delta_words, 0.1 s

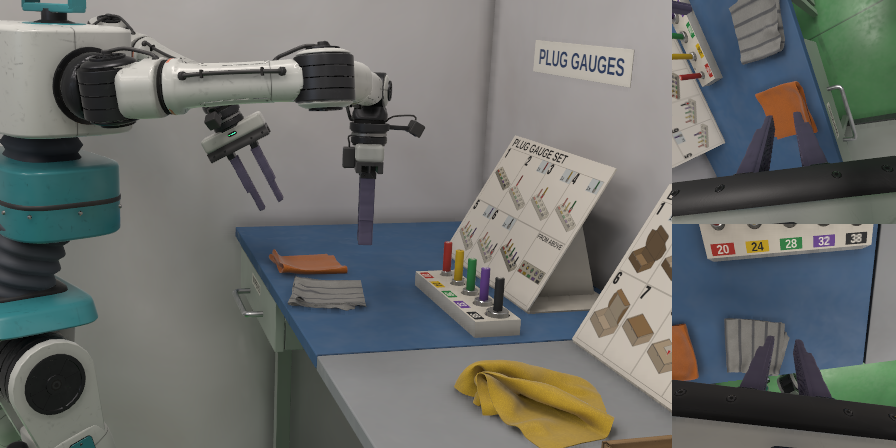R 65 399 1600, 0 100 -8, 1 -8 -100, 30. L -120 384 1820, 48 88 0, -88 48 -1, 30. Base. Camera 1350, 1 23 97, 100 -3 0

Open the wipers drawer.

R near 1 tipaway 0 L near 1 tipaway 0 B484499557
